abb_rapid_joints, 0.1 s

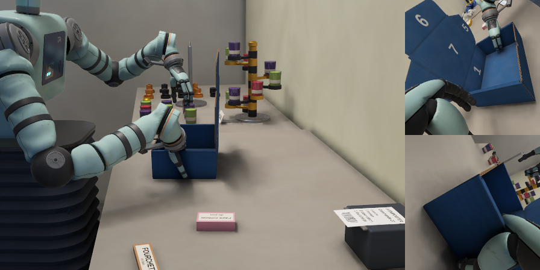R joints 29 30 -27 105 81 -81 -30, 458 -86 15, 28 4 -96, 3 100 6, 6, tips 12 28 104, 17 45 103, 4 47 104. L joints 25 57 -6 124 103 -95 21, 426 240 151, 0 -1 -100, -62 78 -1, 55, tips 12 -5 105, 17 -73 105, 4 -73 105. Torso joints 228. Base. Camera 561 -1439 464, -4 97 -25, 100 4 -2
T_ROB_R: MoveAbsJ [29.3,29.9,-27.2,105.0,81.2,-81.4,-29.8], vmax, fine, tool0;
T_ROB_R: g_MoveTo 5.9;
T_ROB_R: Set_thumb [11.8,27.8,104.4];
T_ROB_R: Set_index [17.0,45.4,102.9];
T_ROB_R: Set_middle [4.1,47.3,104.3];
T_ROB_L: MoveAbsJ [25.0,56.7,-6.1,123.7,102.6,-95.1,20.5], vmax, fine, tool0;
T_ROB_L: g_MoveTo 55.5;
T_ROB_L: Set_thumb [12.4,-5.1,104.7];
T_ROB_L: Set_index [17.4,-73.2,105.4];
T_ROB_L: Set_middle [3.8,-73.1,105.4];
Set_torso [227.8];
Set_base [0.0,0.0,0.0];

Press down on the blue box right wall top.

T_ROB_R: MoveAbsJ [27.7,29.4,-27.0,104.1,79.7,-79.3,-33.4], vmax, fine, tool0;
T_ROB_R: g_MoveTo 4.4;
T_ROB_R: Set_thumb [11.8,28.3,104.4];
T_ROB_R: Set_index [17.3,46.3,103.6];
T_ROB_R: Set_middle [4.1,47.2,104.2];
T_ROB_L: MoveAbsJ [25.4,56.8,-6.2,123.6,102.8,-95.2,20.8], vmax, fine, tool0;
T_ROB_L: g_MoveTo 55.7;
T_ROB_L: Set_thumb [12.5,-5.2,104.8];
T_ROB_L: Set_index [17.4,-73.0,105.4];
T_ROB_L: Set_middle [3.8,-72.5,105.6];
Set_torso [226.7];
Set_base [-0.1,0.2,0.0];
